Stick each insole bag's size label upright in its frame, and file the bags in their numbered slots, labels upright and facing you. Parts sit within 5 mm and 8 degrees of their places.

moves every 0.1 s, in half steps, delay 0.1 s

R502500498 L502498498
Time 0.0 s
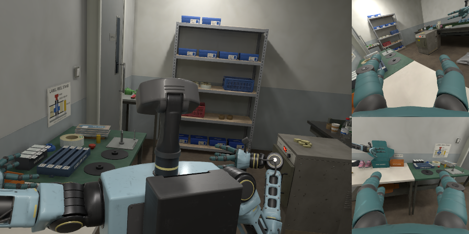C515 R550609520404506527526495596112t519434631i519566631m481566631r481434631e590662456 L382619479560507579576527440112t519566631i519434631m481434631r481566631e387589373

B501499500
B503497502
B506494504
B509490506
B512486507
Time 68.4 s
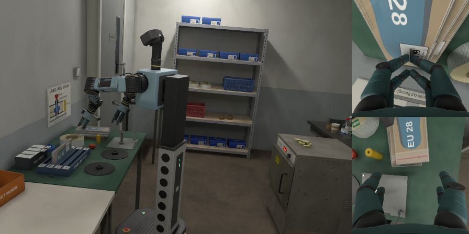C515 R403650763462592486498514599112t519434631i519566631m481567631r481434631e487618809 L342662753450586510510518402000t517505629i519492632m481493631r481505631e382576683

L500514494518500503500t500502500i500498500m500498500r500502500e492500479
L500512496520500504500t500505501i500496500m500496500r500505500
L500510500520500504500t501513502i500489500m500491500r500513500
L500508504518500501500t501518503i500487499m500491500r500513500
L500506506512500501500t501521504i500487499r500510500
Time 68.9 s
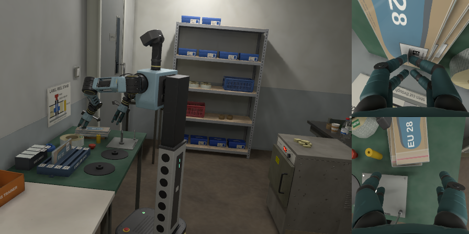C515 R403650763462592486498514599112t519434631i519566631m481567631r481434631e487619809 L343662753449584519510528404000t517504628i519490632m481489631r481507631e380575678

L502502506t502524505i500488499
L501500508t502526506i500488500
L501500508t502529507i500487500
L502500506t502530507i500486501
Lt503531508i500485502
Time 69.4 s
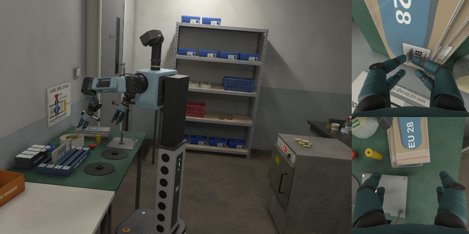C515 R403650764462592486498514599112t519434631i519566631m481567631r481434631e487619809 L342662754449582524510534406007t517510625i519486629m481481631r481519631e380576677

Lt503528506i500496502
Lt503525505i500505501
Lt503523503
L498520494500500500500t503522503
L498522496t503521503i500503500
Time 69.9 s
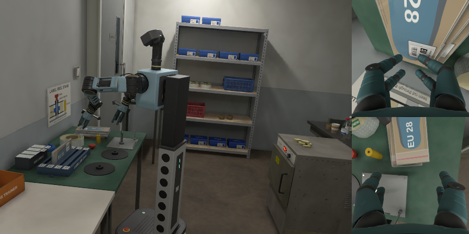C515 R403650763462592486498514599112t519434631i519566631m481567631r481434631e487619809 L343660755449582525510534407028t519523631i519478631m481481631r481519631e380575677

Lt503519503
hold
L498522496t500502501r500499500
L498518496t500497499i500506498m500506498r500494498
L498512496t500495498i500508497m500508497r500491497
L498502500t500497500i500508498m500508498
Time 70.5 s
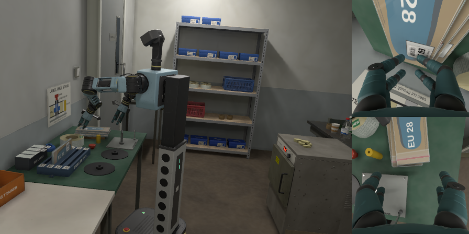C515 R403650763462592486498514599112t519434631i519566631m481567631r481434631e487619809 L343660755449583524510534406022t518520630i519482631m481482631r481518631e380575677

L500492502498500502500
L502482502492500501500t500500501m500503500
L502482494482500501500t500501501i500494502m500494502r500506502
L503492482468500497500
L504506478464500497500
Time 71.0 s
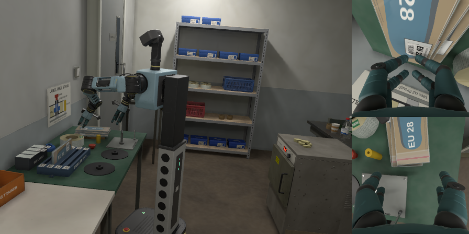C515 R403650764462592486498514599112t519434631i519566631m481567631r481434631e487619809 L342659755449584520510528405014t518517630i519487630m481488630r481513629e380574678

L503520482468500497500
L503524490472500498500
L502520498474500498500
L502512502470500496500
L502508504468500495500
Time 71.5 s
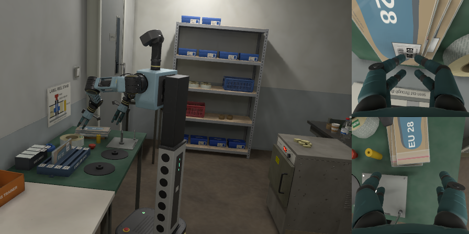C515 R403650764462592486498514599112t519434631i519566631m481567631r481434631e487619809 L342661752451587501510507401016t518515630i519483631m481483631r481517631e383575685

L502502504472500496500t501506502i500497500m500497500r500503500
L504494500
L504480496496496500500t500503500i500496501e503482508
L505462490508492501500i500496502e485464483
L508446479520482498500t500501500i500496501m500498501r500502501
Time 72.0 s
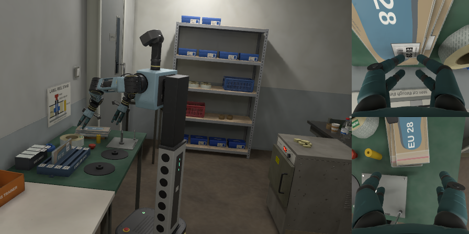C515 R402650764463592486498514599112t519434631i519566631m481567631r481434631e487619809 L343660753453588489511493401023t519520631i519481631m481481631r481519631e387577693

L513442467531472492500i500498500m500498500
L516442455539458487500
L516446445545448484500
R488500497502500498500 L519450441548440480500
R468502495505498492500 L519452437546436478500
